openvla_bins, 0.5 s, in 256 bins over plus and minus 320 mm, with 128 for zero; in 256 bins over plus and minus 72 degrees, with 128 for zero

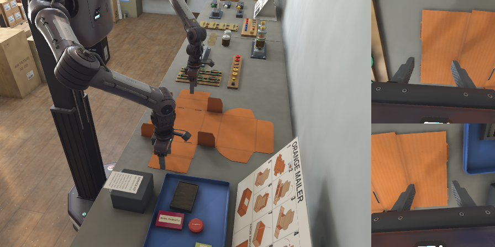R -78 135 1145, 0 76 66, -22 64 -74, 70. L 42 -188 1559, -2 81 58, -22 56 -80, 70. Base. Camera 851, 1 -79 -62

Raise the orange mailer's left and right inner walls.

128 134 134 128 128 128 162 126 136 132 128 128 128 163 128 128 128
